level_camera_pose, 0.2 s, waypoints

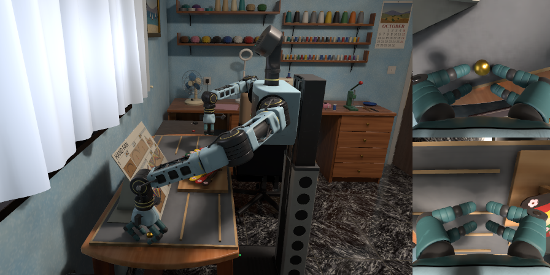R 20 550 1630, 0 100 0, -3 0 -100, 13, tips 19 -15 109, 19 14 109, -19 15 109, -19 -15 109. L -194 658 840, 0 100 0, 93 0 -37, 30, tips 19 23 109, 19 -23 109, -19 -23 109, -19 23 109. Base. Camera 662, 0 32 95, 100 -1 0
R505637658500600500497500400013t500500500i500500500m500500500r500500500 L451664460500600500593500463030t500500500i500500500m500500500r500500500 B500500500

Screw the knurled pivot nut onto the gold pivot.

R505637658501600500496500400012r500501500 L451664460500600500593500462029t500498500i500502500m500502500r500498500
